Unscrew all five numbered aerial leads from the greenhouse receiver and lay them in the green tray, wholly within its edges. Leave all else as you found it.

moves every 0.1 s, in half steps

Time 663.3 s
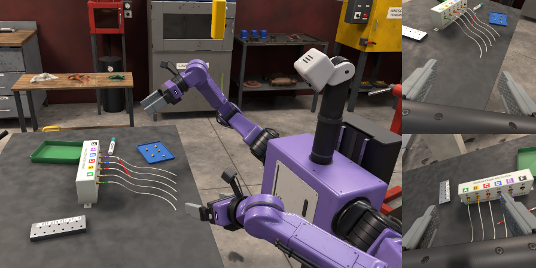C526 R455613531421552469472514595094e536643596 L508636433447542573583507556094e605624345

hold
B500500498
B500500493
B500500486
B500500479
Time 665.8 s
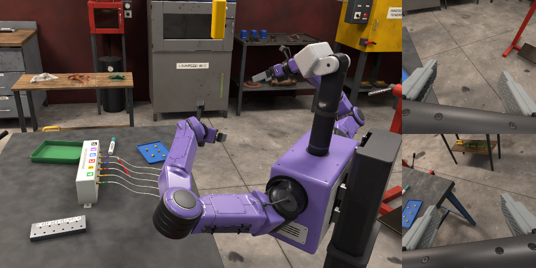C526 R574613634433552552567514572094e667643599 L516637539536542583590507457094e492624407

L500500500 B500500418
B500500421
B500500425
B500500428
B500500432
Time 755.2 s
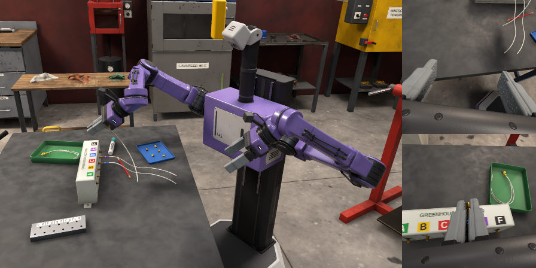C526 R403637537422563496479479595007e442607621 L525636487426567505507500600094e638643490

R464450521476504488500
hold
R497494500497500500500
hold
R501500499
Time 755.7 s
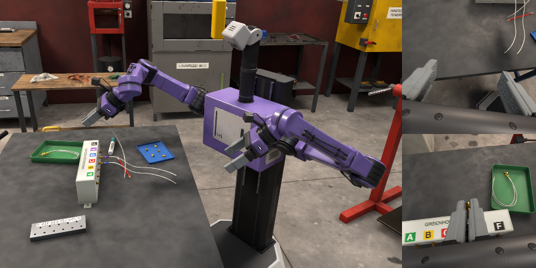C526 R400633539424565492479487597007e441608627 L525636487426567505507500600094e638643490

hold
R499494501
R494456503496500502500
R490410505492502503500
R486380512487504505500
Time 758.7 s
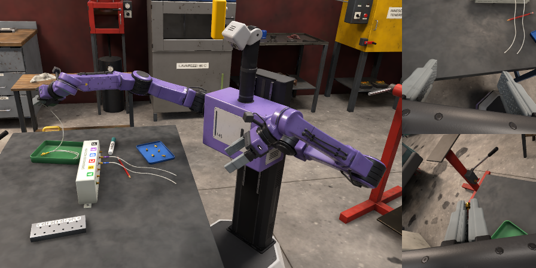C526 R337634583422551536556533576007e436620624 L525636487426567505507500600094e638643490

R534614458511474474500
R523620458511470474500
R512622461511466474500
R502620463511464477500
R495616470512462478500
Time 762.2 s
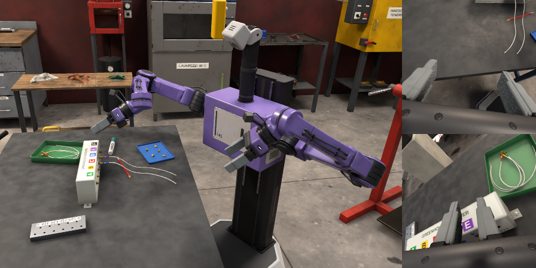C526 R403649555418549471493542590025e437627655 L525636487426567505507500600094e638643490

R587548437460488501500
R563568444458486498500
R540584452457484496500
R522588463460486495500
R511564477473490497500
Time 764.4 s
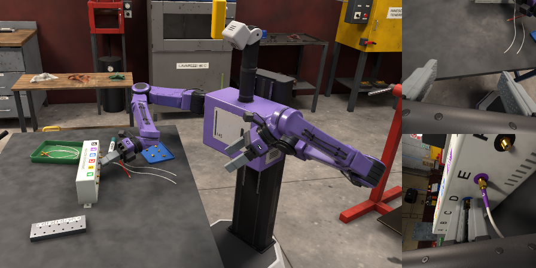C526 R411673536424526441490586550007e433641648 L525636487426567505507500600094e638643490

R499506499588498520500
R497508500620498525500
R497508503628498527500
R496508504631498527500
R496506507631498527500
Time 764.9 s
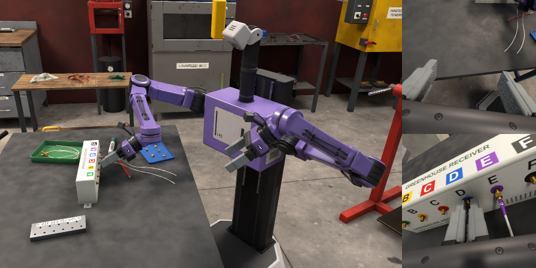C526 R411674537417549474480518596007e434625629 L526636487426567505507500600094e638643490

R495504509632500526500
R496502510632500526500
R495500511632500526500
R495498511624500523500
R495498509584500516500
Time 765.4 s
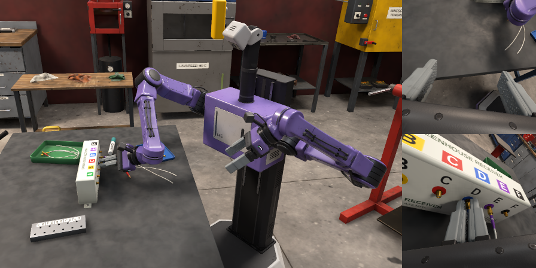C526 R411673538407532519487424563007e451610597 L526636487426567505507500600094e638643490

R496500507534500505510
R496504504467500491500
R497506500415500480500
R501506496383500475500e409540629
R503502491372500473500
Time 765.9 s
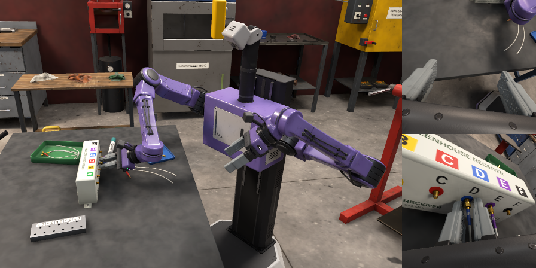C526 R411674539409541510483443580017e445612605 L525636487426567505507500600094e638643490

R501500490369500473500
R501498490369500473500 L500500500
R501498490371500474500
R501496493371500474500
R501494493371500474500
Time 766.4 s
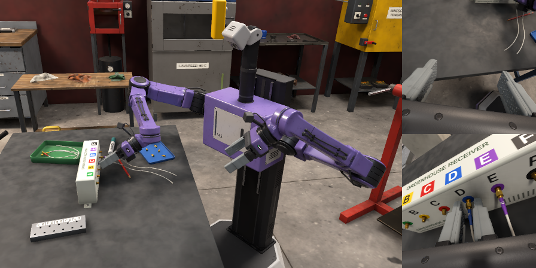C526 R411674536419545462482542589017e432631636 L525636487426567505507500600094e638643490

R501494496378498475500
R503496497413498481500
R503498500462498491483
R501502501530498506500 L500500500
R500506503585500520500
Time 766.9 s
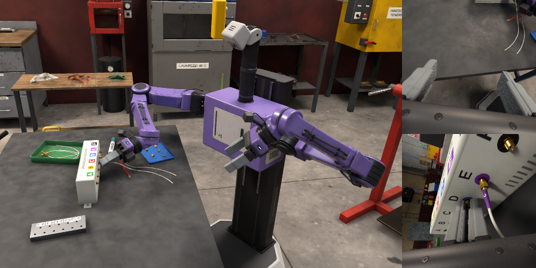C526 R411673536424529442489582556007e433641647 L525636487426567505507500600094e638643490

R499506504618500526500
R499506507629498526500
R499504507632498526500
R499504510631498527500
R497502511631500527500
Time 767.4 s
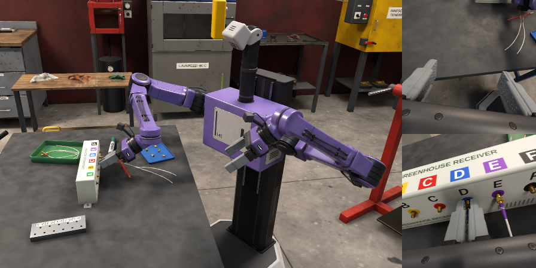C526 R411674537415550484480496598007e435621623 L526636487426567505507500600094e638643490

R497500511631500527500
R497498511631500527500
R499496510622500525500
R499496510584502516500
R499498507534502505510
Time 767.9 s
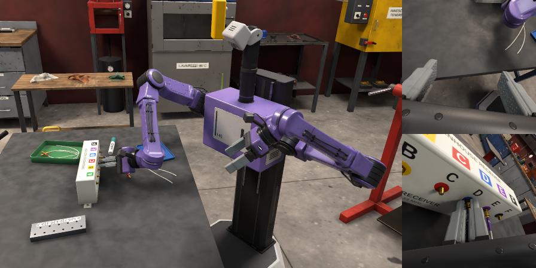C526 R411674538407528521488419557007e453610594 L526636487426567505507500600094e638643490

R499502504467500491500
R500506500413500481500
R503506494383500475500
R501504490372500473500 L500500500
R501502490369500473500
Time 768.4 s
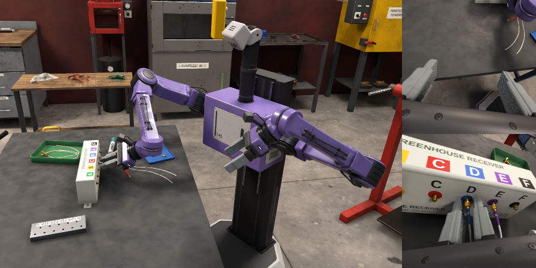C526 R411674538411546501481461590017e441615612 L525636487426567505507500600094e638643490

R501500490369500473500
R500498492371500474500
R500496492371500474500
R501496493371500474500
R503494494378498475500
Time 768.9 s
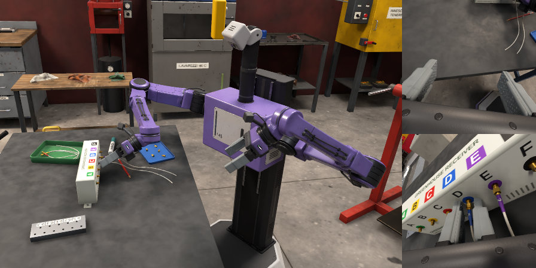C526 R411674536421540454484560579017e432635641 L525636487426567505507500600094e638643490

R503496497413498481500
R501498499462498491483
R500502500529498508500 L499500499
R500506503585500520500
R500506503618500526500 L501500499
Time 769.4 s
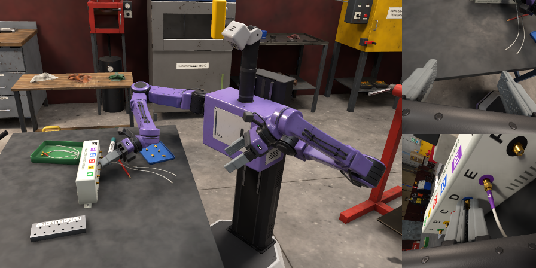C526 R411674536422535447486572568007e432638644 L525636487426567505507500600094e638643490

R500506506631498527500
R497504509631498527500 L500500500
R499504510632498526500
R497502511631500527500
R497500511632500526500
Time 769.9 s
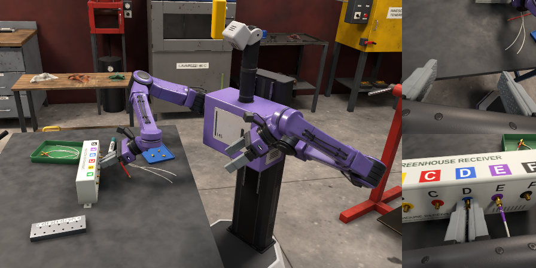C526 R411674538413548494480476595007e438617616 L526636487426567505507500600094e638643490

R497498511632500526500
R497496511624500523500
R499496510585500517500
R499496507
hold
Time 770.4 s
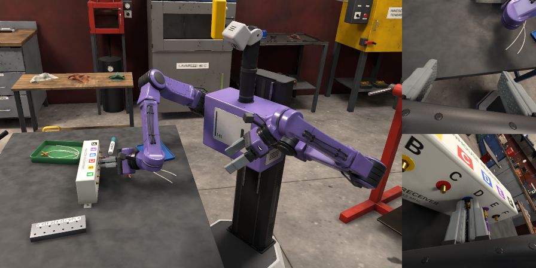C526 R411673538406525524489414550007e454609593 L525636486426567505507500600094e638643490

hold
hold
R500502506456502491510
R500504503412502480500
R499506499379502474500e406544631
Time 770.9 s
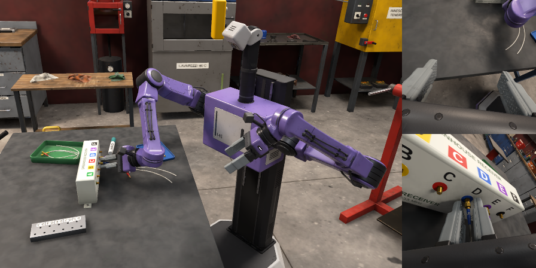C526 R411674539408535517485428568017e449610600 L525636487426567506507500600094e638643490

R498506493372502473500
R500504489371500474500 L500500500
R503500489371500474500
R503498491372500473500 L503500500
R501496493372500473500
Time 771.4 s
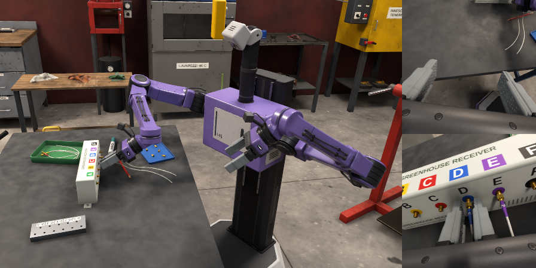C526 R411674537418549471480523595017e433628631 L526636487426567505507500600094e638643490

R500496494371500474500
R501494496378498475500
R503496497413498481500 L499500499
R501498499462498491483
R501504499530498506500
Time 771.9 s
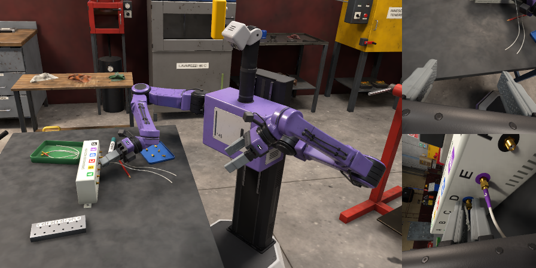C526 R411673536424527441490585551008e433642648 L525636487426567505507500600094e638643490

R500504503584500519500
R499506504618500526500
R500506506630498529500
R497504509632498529500
R499504510632498526500 L499500501
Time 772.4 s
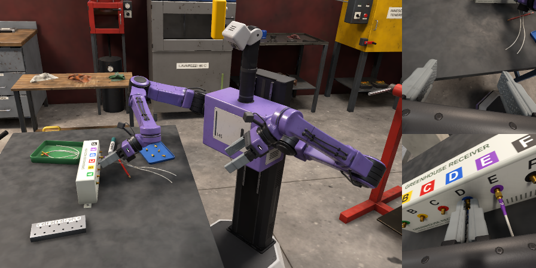C526 R411674537417549474480518596007e433626629 L525636487426567505507500600094e638643490

R497502511632500526500
R497500511632500526500
R497498511632500526500
R497496511624500523500
R497494509585500517500
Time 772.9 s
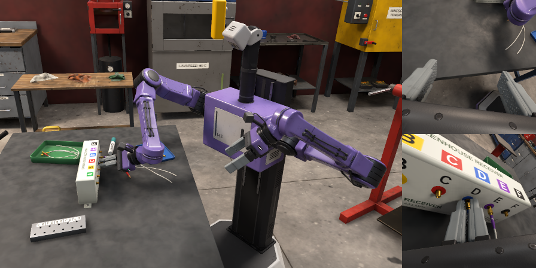C526 R411674538407532519487424564007e450610598 L526636487426567505507500600094e638643490

R499496507536500506510
R499502504466500492500
R500504503413500481500
R500506497383500475500
R500504492375500472500 L500500500
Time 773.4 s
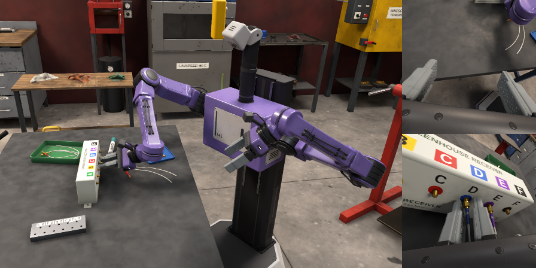C526 R411674539409541509483444581017e444612606 L525636487426567505507500600094e638643490

R501504490372500473500 L501500499
R503500489369500473500
R503498491369500473500
R501496493370500471500
R500496494372500473500
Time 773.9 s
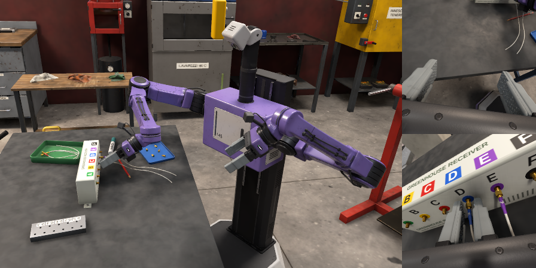C526 R411674536419545462482543589017e432632636 L526636487426567505507500600094e638643490

R500494494378498475500
R503496497415498483500
R503500500463498493483 L499500501
R501504501530500506500
R499504501584500519500
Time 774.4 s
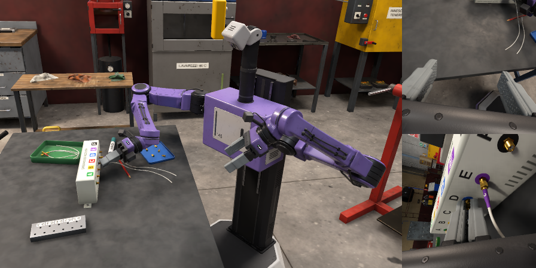C526 R411673536424527441489584552007e433641647 L525636487426567505507500600094e638643490

R500506503618500526500 L501500499
R499506507629498526500
R497506509631498527500
R499504510631498527500
R497502511631500527500
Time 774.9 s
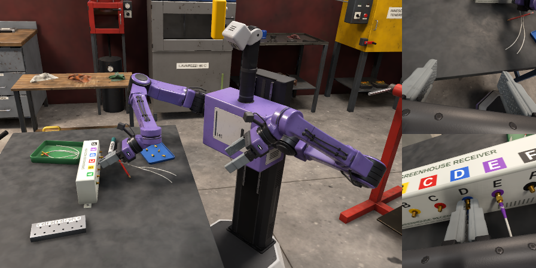C526 R411674537414549484480497598007e435622623 L526636487426567505507500600094e638643490

R497500511632500526500
R497498511632500526500
R497496511624500523500
R497496511584502516500
R497498509533502506510
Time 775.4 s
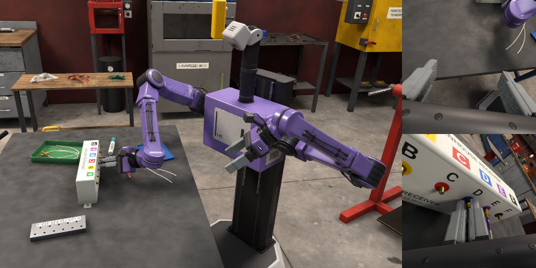C526 R411673538406527523489416553007e453610594 L526636486426567505507500600094e638643490

R499502507466502492500
R500506500415500483500e428524591 L499498504
R501506493383500475500
R501504490373500474500 L500502500
R501502490371500474500
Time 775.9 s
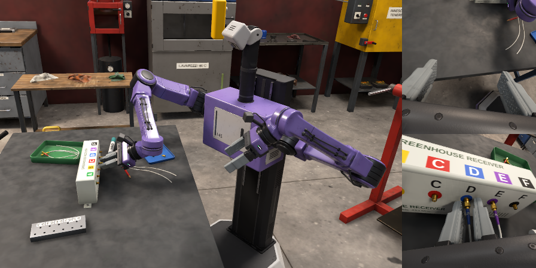C526 R411674538411546501481462590017e440616612 L525636487426567505507500600094e638643490

R501500490371500474500
R501498490369498473500
R500498492369498473500
R500496494371500474500
R501494496378500475500
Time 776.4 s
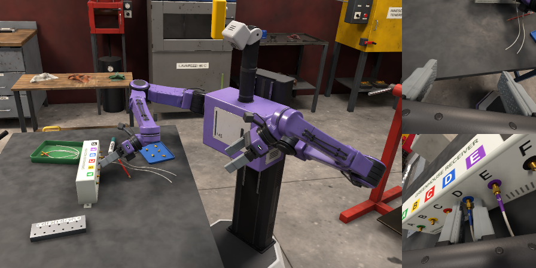C526 R411674536421540453484560578017e432637641 L525636487426567505507500600094e638643490

R503496497415498483500
R503500500463498493483 L499500499
R501502501534498508500
R500506503591500520500
R499506504627500526500
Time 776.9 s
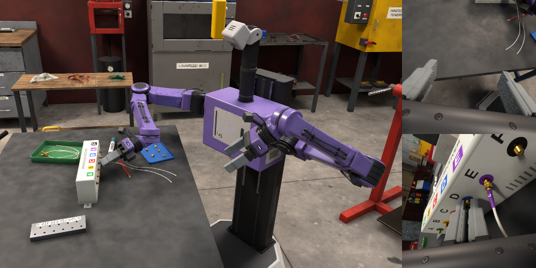C526 R412674536422536448486570570007e432639644 L525636487426567505507500600094e638643490

R499506507638498529500
R500506508641498528500 L500500500
R500504511640498530500
R502502513639498527500
R503500514639500527500
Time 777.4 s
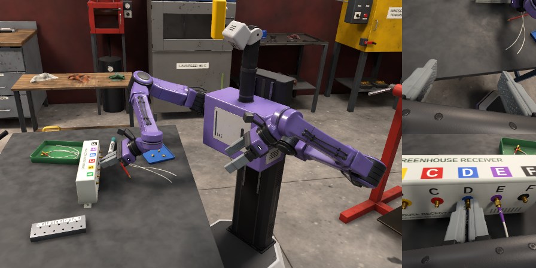C526 R411674538411546498481468593007e439617614 L525636487426567505507500600094e638643490

R503498514639502527500
R506494514632502526500
R506494511591502517500
hold
hold
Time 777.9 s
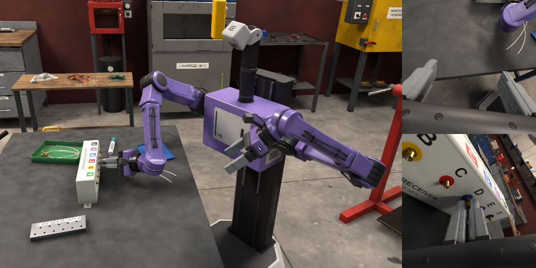C526 R412673539406519527492408539007e457610589 L525637486426567505507500600094e638643490

hold
L500500500
R500500500
R508496500489500497500
R518490504476500494500
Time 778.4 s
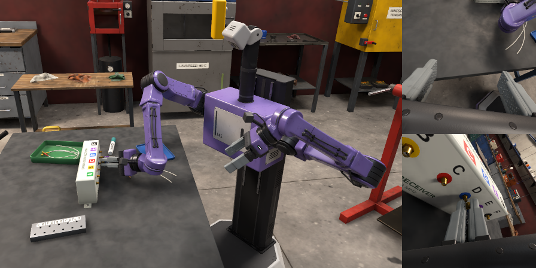C526 R413673540406520527492408538007e457609590 L525636487426567505507500600094e638643490

R517478502464502491500
R509466503461504488500
R500458500459504488500
R497456500457504487500
R494452500457504487500
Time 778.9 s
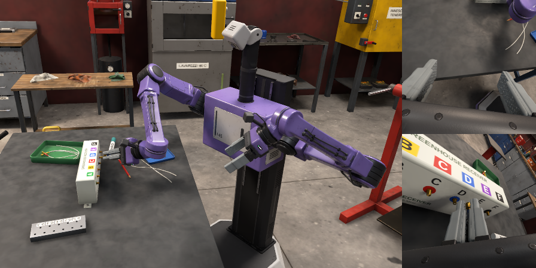C526 R415665540409535521486425564007e451605601 L525636487426567505507500600094e638643490

R493450502460504487500
R487448505460504487500
R478444509460504484500
R466438515460506484500
R460430520461504483500
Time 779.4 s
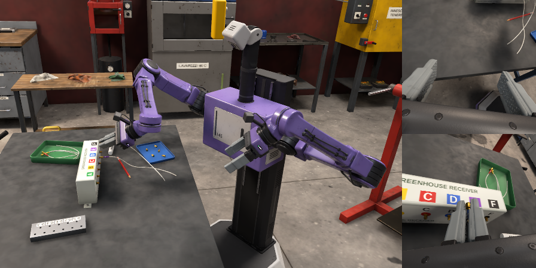C526 R411653541414551510481451585007e445605616 L525636487426567505507500600094e638643490

R454426523461504483500
R450424524461504480500
R447424524461504480500
R450428521464504483500
R466450515474502489500
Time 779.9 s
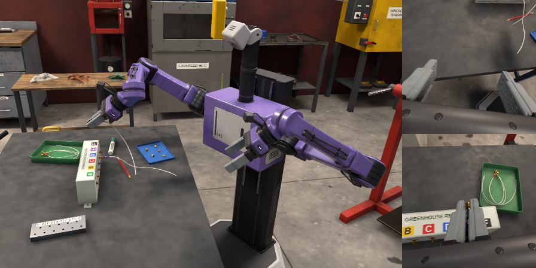C526 R400636546423564495479482596007e441608633 L525636487426567505507500600094e638643490

R485474508
hold
R500498497
hold
hold
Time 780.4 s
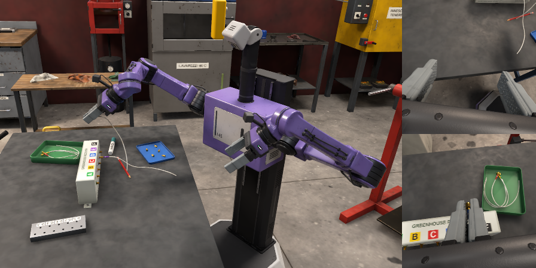C526 R398633547424565492479488597007e440608635 L525636487426567505507500600094e638643490

R500502503
R499480501499502501500
R494438503494502503500
R487396505490502505500
R483378509489504506500
